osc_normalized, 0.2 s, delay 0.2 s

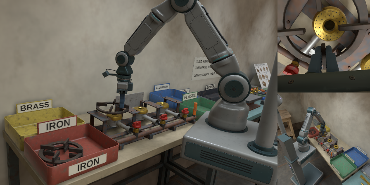R 530 44 109, 0 -1 -100, 45 -89 1, 8. Base. Camera -30 960 470, 45 -86 -26, -87 -48 9

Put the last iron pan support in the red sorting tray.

[0.004, 0.279, 0.020, 0.000, 0.000, 0.000, 1.00, 0.000, 0.000, 0.000]
